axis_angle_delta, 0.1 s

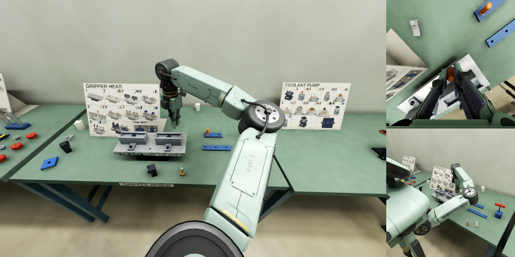R 740 108 145, 0 0 -100, -63 -78 0, 12. Base. Head 1 41. Camera 240 2 539, 76 2 -65, 2 -100 0

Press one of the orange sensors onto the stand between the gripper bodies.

position: -1.3 5.2 0.4; rotation: -0.02 0.00 1.00 4.5; gripper: 0.0
base: 0.0 0.0 0.0
